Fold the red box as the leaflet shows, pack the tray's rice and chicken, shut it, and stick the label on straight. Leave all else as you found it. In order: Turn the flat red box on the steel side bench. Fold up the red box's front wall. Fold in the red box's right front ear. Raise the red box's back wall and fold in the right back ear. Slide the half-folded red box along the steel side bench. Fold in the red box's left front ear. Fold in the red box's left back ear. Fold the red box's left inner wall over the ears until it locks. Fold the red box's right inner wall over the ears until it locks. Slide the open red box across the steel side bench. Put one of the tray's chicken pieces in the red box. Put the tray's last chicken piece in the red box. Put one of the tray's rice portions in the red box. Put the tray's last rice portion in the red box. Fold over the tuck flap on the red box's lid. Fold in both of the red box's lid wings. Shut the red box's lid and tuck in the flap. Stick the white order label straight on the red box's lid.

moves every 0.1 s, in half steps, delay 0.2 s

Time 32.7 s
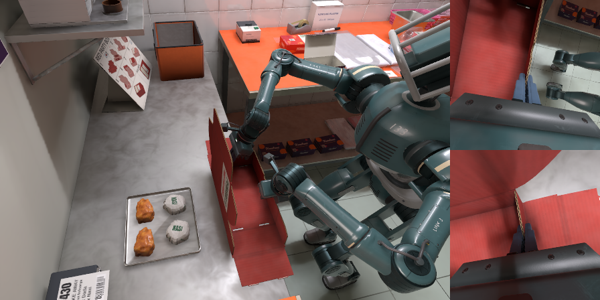C546 R510686419457590491480501598004e561622492 L545680381492591542598499521003e601639304

hold
R510552499
R510550499501498494490 L496504498500500502517
R508542499506498497500
R506534497510496503500
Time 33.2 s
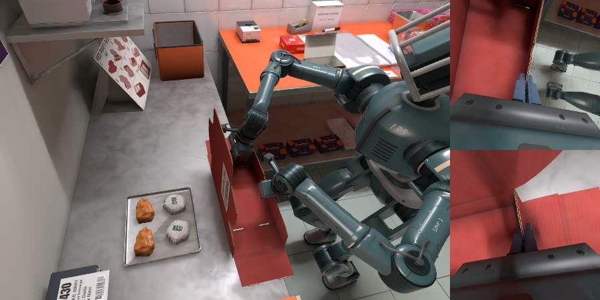C546 R510687419459591491480501598003e560623491 L545680381492591542598499521003e601639304

R506532497510496503500
L498498498
L499486492
L500470484
L507446469
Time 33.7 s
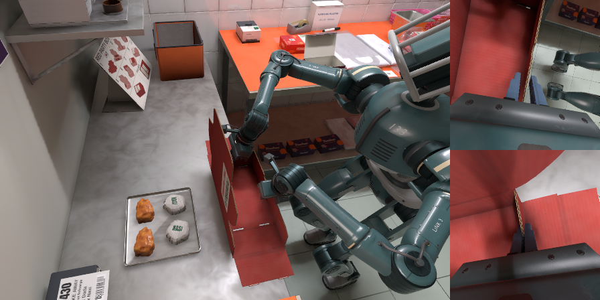C546 R510687419458591494481498598003e560622490 L545680381491590542598500521020e601639304

L512430450500498500480
L522444427502494500500
L532472410504490502500
L535498405506488501500
L535518415506490499500e581508452
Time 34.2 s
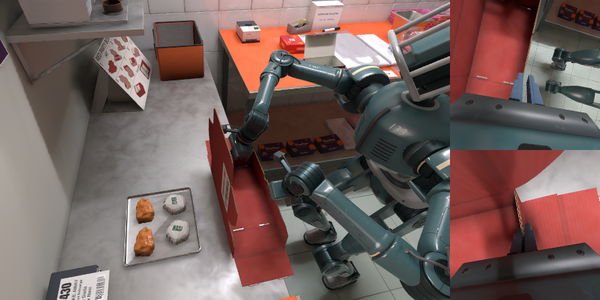C546 R510687419458591494481498598003e560622490 L549666368489590542597501524005e608634298

L530548442e567514466
L520572467e542516481
L498572480500502500500e515518494
L476556481500504500500e493520505
L452532485500506500500
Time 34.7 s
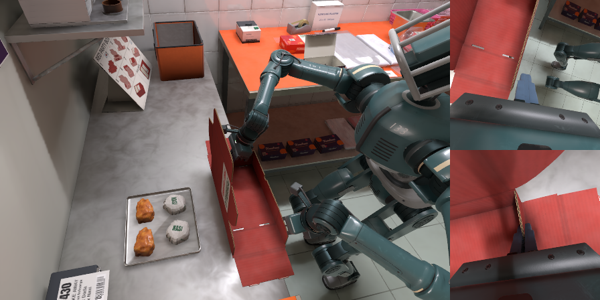C546 R510687419458591494481498598003e560622490 L557675352486588545596501529000e627637286

L437514493500510500500
L433506510500512500500
L436504525500512500500
L446502542498512500500
L460502555498514500500
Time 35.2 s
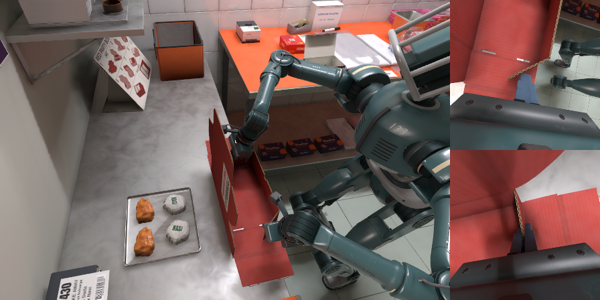C546 R510687419458591494481498598003e560622490 L543682351490588546598500521000e618641291

L479502561500514500500
L495502563500512500500
L508502553500510500500
L515502543500508500500
L520502532502506500500
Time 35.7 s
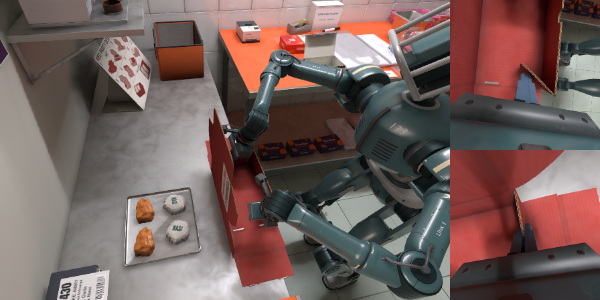C546 R510687419458591494481498598003e560622490 L537682366496589546600500508000e604641302

L519502524502506500500
L512502513
hold
hold
hold
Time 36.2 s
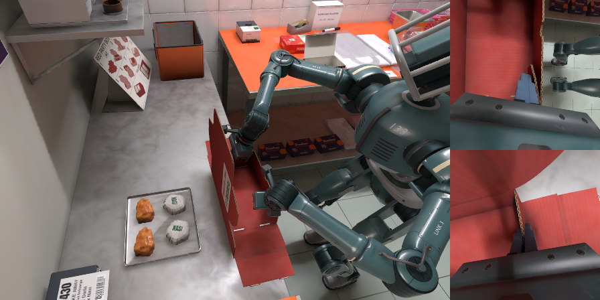C546 R510687419458591494481498598003e560622490 L541682373498589546600501503000e603642303

hold
hold
L496504498
hold
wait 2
R502528500505496506500 L490494487
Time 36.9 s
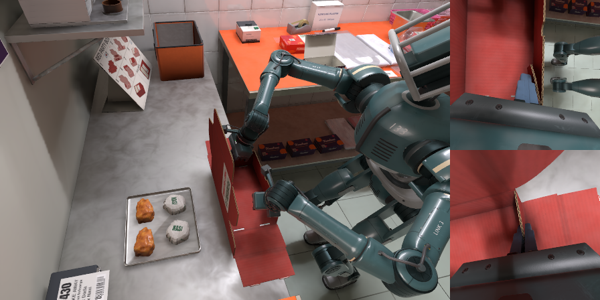C546 R510687419458591494481498598003e560622490 L541682373498588547600500504000e603642303

R500524498503496510500 L483484472
R498522498504498514500 L477472458500498500500
R496518498502500516500 L476466450502492500500
L481460456512474503500
R498520500505498507500 L488456465523454507500
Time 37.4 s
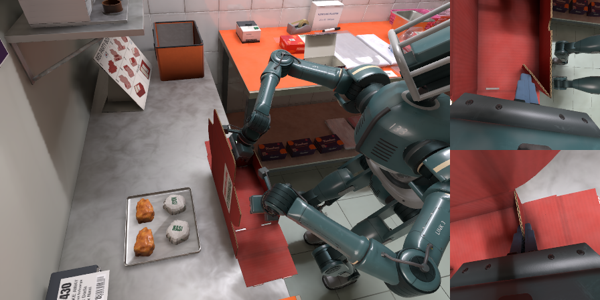C546 R509687418454589492480498598003e560622490 L538678366497588547600501505000e603640302

L490460467525444507500
L483466460525442507500e561496457
L463482442519448508500
L445496422511454507500
L430506415506460503500
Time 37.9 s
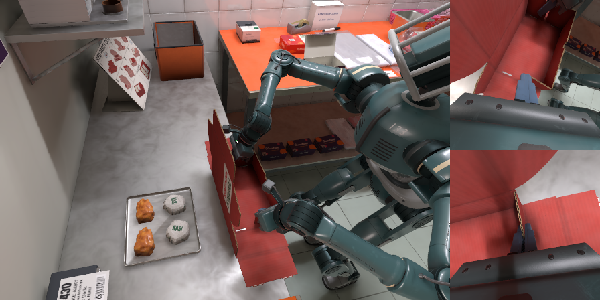C546 R509687418452588492480498598003e560622491 L533667355469577556588501547000e616639292

L423510422504466502500
L417512445502480502500
L415514465
L428526488
L448538504
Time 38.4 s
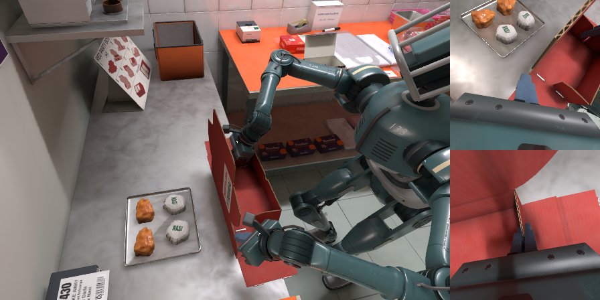C546 R509687418452587492480498598003e560622491 L514668337452573548571500571000e615640293

L480548516
L509546523
L539532524498496500500
L557516524500490500500
L560510531500484500500
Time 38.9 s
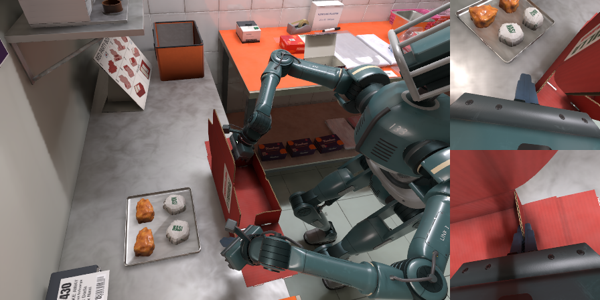C546 R509687418452587492480498598003e560622491 L507678339451573548571501571000e607644299

L551512540500476498500
L536514554498472496500e515484488
L521514564498468496500
L502512572500466496500
L483506566500464496500
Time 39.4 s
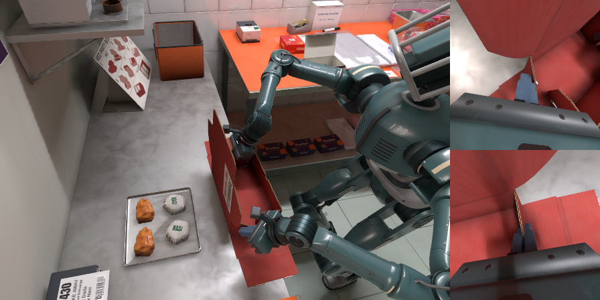C546 R509687418452587492480498598003e560622491 L521680349443574536555501584000e618642291

L472502554500468498500
L466500540500472500500
L465500524500476500500
L468500516500482500500
L481500508500490500500
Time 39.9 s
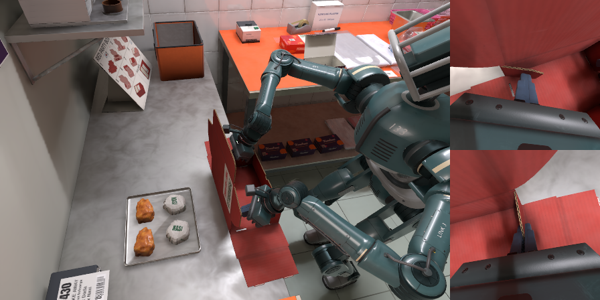C546 R509687418452587492480498598003e560622491 L516681364436575518528501596000e606642300

L492502503
hold
hold
hold
R498518500505500507500 L509496491
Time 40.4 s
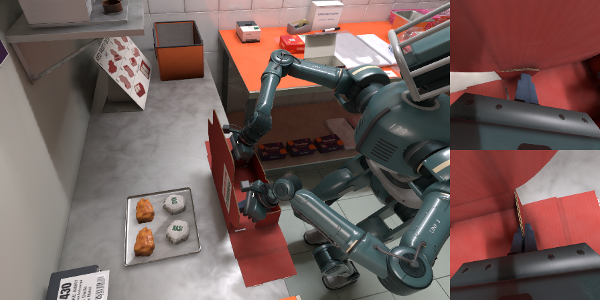C546 R509687418451587492480498598003e560622491 L513681365435575513521501598000e602642304

R498516500503500512500 L524486481502500500500
R498514500504498514500 L539474473500498500500
R498514500504498514500 L551464472500494498500
L562446477500488498500e533466470
R498516500 L570436482500480498500
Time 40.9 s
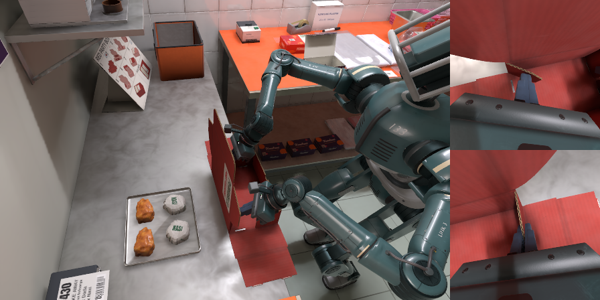C546 R509686418448585491480498598003e561622492 L519677361435575513520501598000e606641300

L583460470500476500500
L593496453500476504500
L598514442501478506500
L592518445501480506500
L570518458500484504500
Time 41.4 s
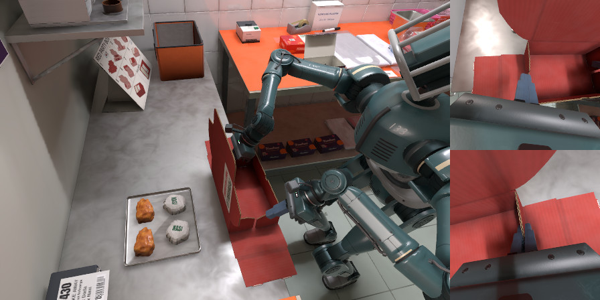C546 R509686418447584491480498598003e561622492 L541668352432574501502501600000e618636291

L545514473500490502500
L522508485500494500500
hold
hold
hold
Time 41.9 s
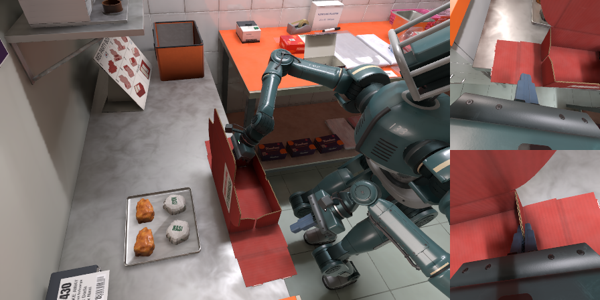C546 R509686418446584491480498598003e561622492 L555670344430571494491500600000e634637284

R498516502505500506508 L503512494500502500500
L510526485500504500500
L523546473500508500500
R498514500502498504508 L532562464498512500500
R496510498501500506500 L536574460500514500500
R492508499499500508500 L534580460500514500500
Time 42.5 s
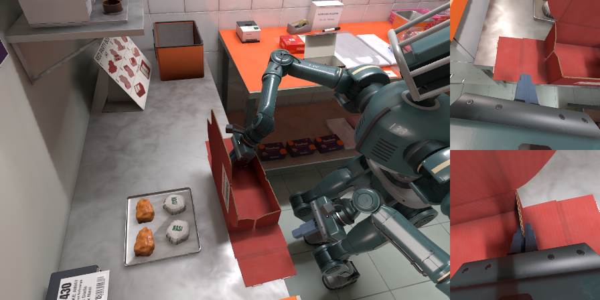C546 R508686418445583492480497598004e561622492 L558676341430572496494500600000e641638282

R492506499 L516586466500510500500
R494508501 L497588474500506502500
L474568483
L460540488500502502500
L457514491500500504500e468504502
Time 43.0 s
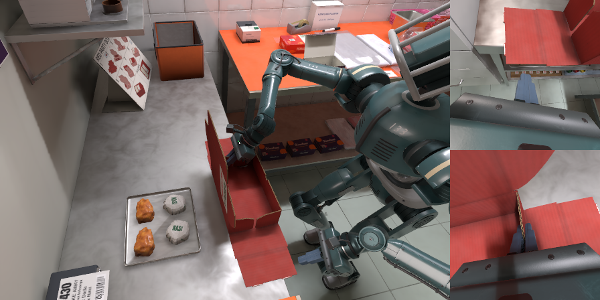C546 R507686418442581491480497598004e561622492 L563698331429571503504500600000e656640280

L467500492e474500503
L479494494
hold
hold
hold
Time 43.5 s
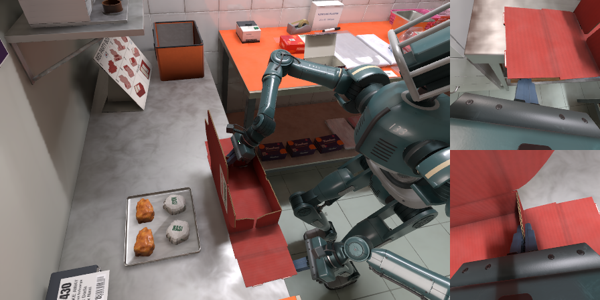C546 R507686418442581491480497598004e561622492 L555702329428569503505500600000e650642281

hold
hold
L502500502
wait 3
R498510502502500502490
R498512502 L500500500
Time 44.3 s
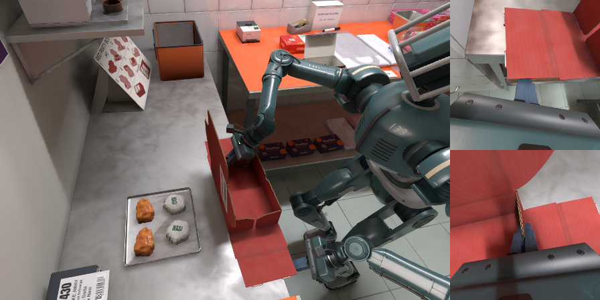C546 R507686418442581491480497598004e561622492 L555702329428569503504500600000e650642281

L498486500500500502500
L498470500500500504500
L498456500499498506500
L496448500499496506518
L496446500501494506500
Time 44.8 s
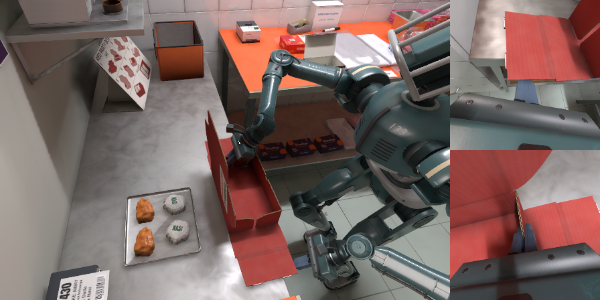C546 R507686418442581490481498598003e561623492 L555697329426568503504500600000e651641281

L494448503500494504529
L493452507500496502500
L493456511500496500524
L492458517502496498500
L490460521501498494519
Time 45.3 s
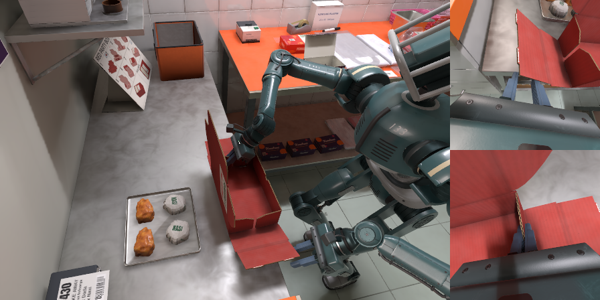C546 R507686418442581491481498598003e561623492 L554683329424565499499501600032e652639280

L491466523
L489470527499500494517
L489474529499500494500
L488476532501500494517e457488507
L488482532501500494500
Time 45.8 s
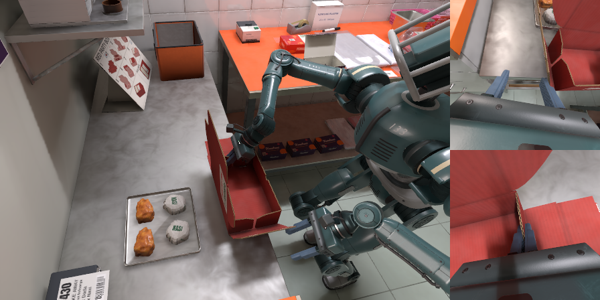C546 R507686418442581491481498598003e561623492 L552673336427568498498501600068e645638281

L488486534499500494513
L488492532499500494500
L491496527501500494500
L494498515
hold
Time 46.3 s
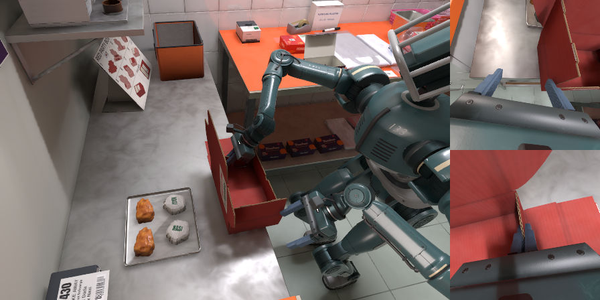C546 R507686418442581490481498598003e561623492 L550669344431572498498501600089e633636284

hold
hold
L493488507500496496500
L487476514501492490500
L479468525502490482500
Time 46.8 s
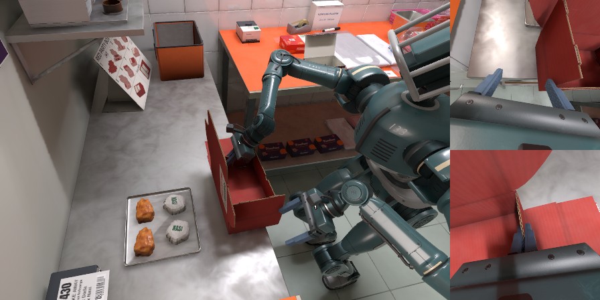C546 R507686418442581490481498598003e561623492 L549669345432573498498501600089e630636285

L476472533503486473500
R498512500 L471484546505486471500
L472502554507486469495
L471524550507486471500
L470540540505486475489
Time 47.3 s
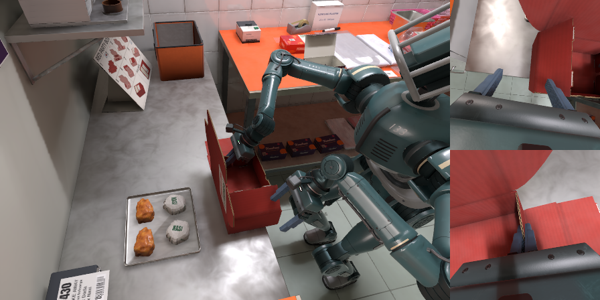C546 R507686418442581491481498598003e561623492 L544663353450586493487501599089e614631293

L469552526505490477500
L467556514505494477489
L468558504504496479500
L470558497502498484486
L473562493503500488500
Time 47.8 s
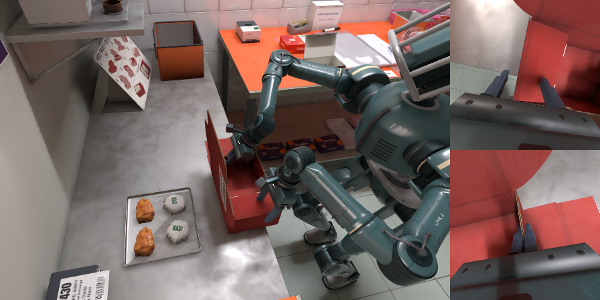C546 R507686418442581491481498598003e561623492 L536674362472596494479500598064e599633306

L476560487501500494484
L482550486
L490536485498498500481
L497522488
L499512488498500500469
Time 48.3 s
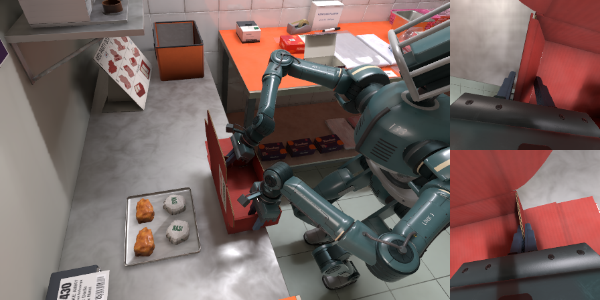C546 R507686418442581491481498598003e561623492 L530688360479598495478500598035e596639310

L500512486498500500500e507496491
L500512484496500500500
L500514486494500501500
L498514486
L499512492494500501500
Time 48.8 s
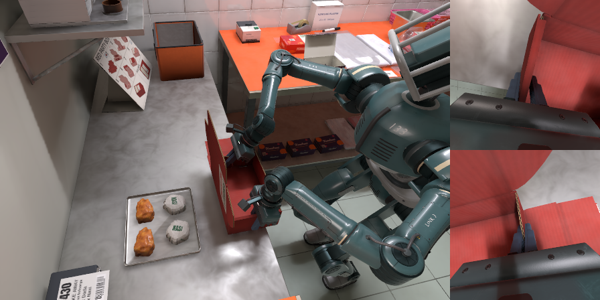C546 R507686418442581490481498598003e561623492 L530688358478597497478498598017e598639308

L498512496
hold
L498512496
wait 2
L496518496497500508508
L494524497494500519500
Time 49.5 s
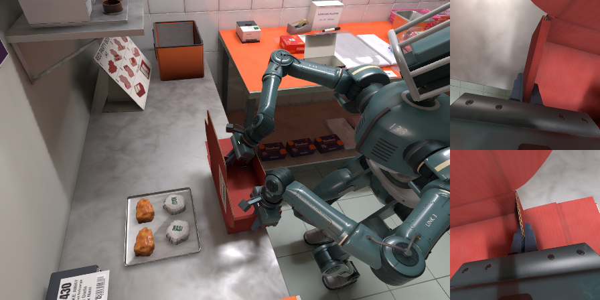C546 R507686418442581490481498598003e561623492 L530688357478597495478500598009e598639308

L494526499493500523500
L496526500494500519500
L498524500497500512500
hold
hold
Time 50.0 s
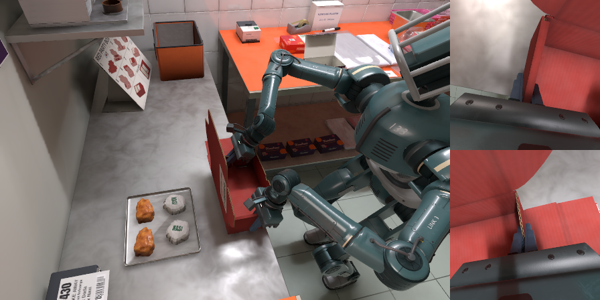C546 R507685418441580490481498598003e561623492 L529690357465594492478500598010e600640306

R502512496504498498500 L500524500494502497490
R503508490502496496523 L498524500489502491500
R506504483500496496500 L498522500491502493500
R508500479500494496532e499488490
R507492475498490500500e499488490
